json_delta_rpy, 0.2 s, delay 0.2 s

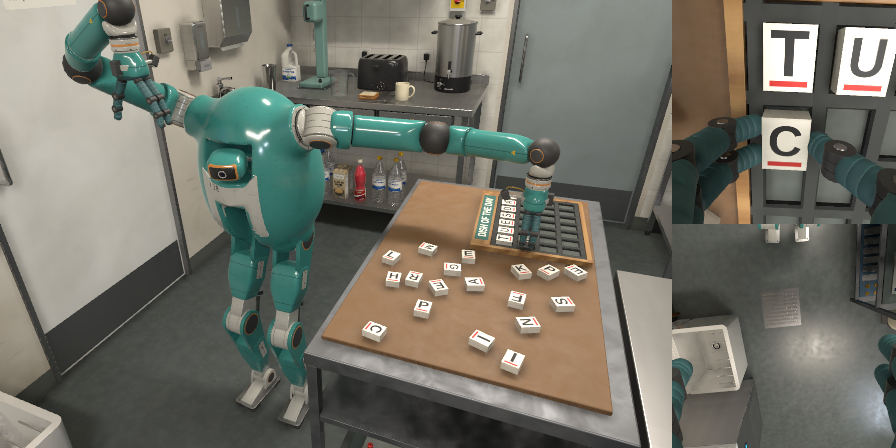R 369 -40 387, 0 0 -100, 0 100 0, 126, tips 0 -75 146, 12 74 147, -12 74 147. L -20 831 49, 2 0 -100, -100 -7 -2, 28, tips 0 24 145, 12 -21 147, -12 -21 147. Base. Camera 1171 858 679, -79 -39 -47, -43 90 -2

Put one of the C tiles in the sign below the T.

{"left": {"position": {"x": 0.1, "y": 0.1, "z": -0.4}, "grip": 0.11, "thumb": {"thumb_x": 0.0, "thumb_y": 5.7, "thumb_z": 1.9}, "index": {"index_x": 0.0, "index_y": -4.7, "index_z": 1.7}, "middle": {"middle_x": 0.0, "middle_y": -4.2, "middle_z": 1.3}}}
